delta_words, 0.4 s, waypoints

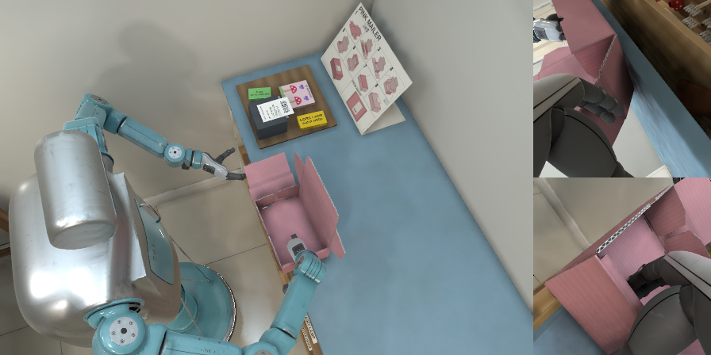R 59 1331 370, 23 97 -1, -41 10 91, 81, tips 15 -1 124, 21 95 125, 4 95 125. L -139 1296 697, 76 35 54, -58 0 82, 92, tips 15 7 124, 21 -100 125, 5 -100 125. Base. Camera 1354, -4 90 44, 100 4 0

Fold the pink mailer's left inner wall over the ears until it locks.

R down 11 near 3 tipnear 2 tipright 1 open 1t500500500i502502501m500500500 L right 25 up 57 near 49 tipnear 7 cw 4 tipleft 11 close 1t500499500m499500500 B500500500
